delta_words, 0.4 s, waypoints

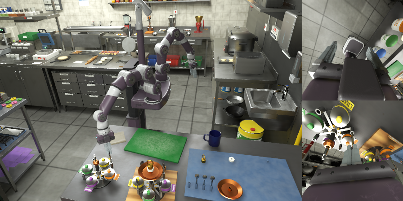R -290 866 933, 11 96 -26, 88 2 48, 5. L 362 807 1865, 16 98 -15, 10 -16 -98, 94. Base. Camera 1041, -2 50 87, 100 5 0

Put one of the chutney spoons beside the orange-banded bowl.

R down 28 tipright 1 close 5 L right 0 tipaway 0 B501500500
